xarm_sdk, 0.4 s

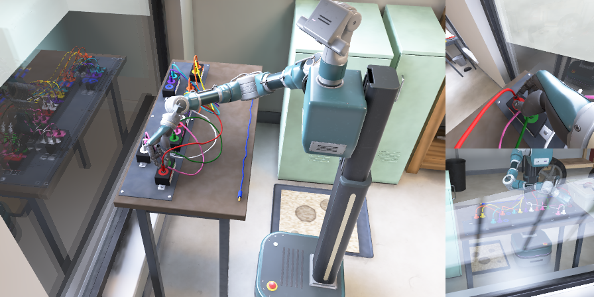R 571 87 76, -35 63 -69, 87 50 1, 0, tips 14 35 124, 16 57 125, 7 45 63, -10 43 56, -22 42 51. Base. Camera 196 1061 1120, 12 -72 -69, -99 -16 0
arm.set_servo_cartesian([570.8, 86.5, 75.9, 179.3, -46.2, 120.3])
arm.set_gripper_position(4)
arm.move_thumb(14.2, 35.5, 123.9)
arm.move_index(16.1, 56.9, 125.1)
arm.move_middle(6.7, 45.0, 62.6)
arm.move_ring(-10.2, 43.0, 56.0)
arm.move_little(-22.0, 41.7, 50.9)
base.move(0.0, 0.0, 0.0)

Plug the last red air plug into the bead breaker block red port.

arm.set_servo_cartesian([567.8, 86.1, 53.6, 179.6, -46.3, 120.1])
arm.set_gripper_position(0)
arm.move_thumb(20.2, 75.5, 101.9)
arm.move_index(23.9, 20.0, 102.0)
arm.move_middle(6.6, 45.1, 62.7)
arm.move_ring(-10.6, 42.5, 55.6)
arm.move_little(-21.5, 41.3, 50.9)
base.move(0.0, -0.1, 0.0)
